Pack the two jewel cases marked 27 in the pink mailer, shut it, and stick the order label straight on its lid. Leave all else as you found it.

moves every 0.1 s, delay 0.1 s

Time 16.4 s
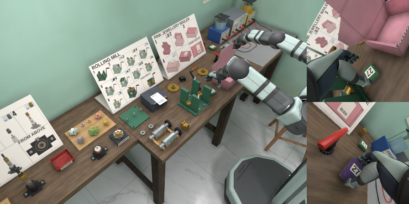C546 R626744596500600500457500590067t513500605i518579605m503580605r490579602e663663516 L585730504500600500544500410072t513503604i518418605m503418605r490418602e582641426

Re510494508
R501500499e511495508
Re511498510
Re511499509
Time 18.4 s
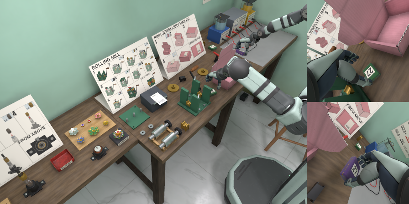C546 R643720571500600500442500582065t512501605i518580605m503577605r490574602e685620508 L585730504500600500544500410072t513503604i518418605m503418605r490418602e582642426

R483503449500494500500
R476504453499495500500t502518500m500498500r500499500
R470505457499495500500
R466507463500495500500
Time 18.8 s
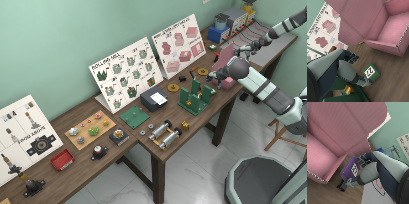C546 R635722550500600500436500576065t513501605i518580605m503577605r490574602e679617499 L585730504500600500544500410072t513503604i518418605m503418605r490418602e582642426

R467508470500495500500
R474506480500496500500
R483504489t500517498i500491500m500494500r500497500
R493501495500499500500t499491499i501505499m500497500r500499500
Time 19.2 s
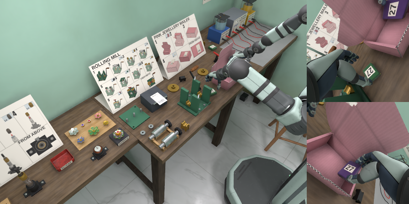C546 R622725539500600500431500572041t514517605i517567606m503575605r490574602e671619495 L584730504500600500544500410072t513503604i518418605m503418605r490418602e582642426

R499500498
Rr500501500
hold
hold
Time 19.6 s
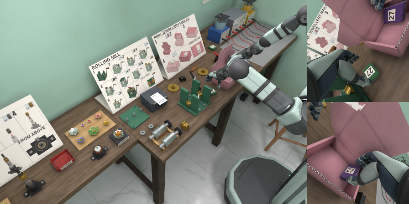C546 R621725538500600500430500572053t513507604i518572605m503573605r490573602e671619494 L585730504500600500544500410072t513503604i518418605m503418605r490418602e582642426

R501502501
R502505503500499500500
R502508506
R502511508500499500500
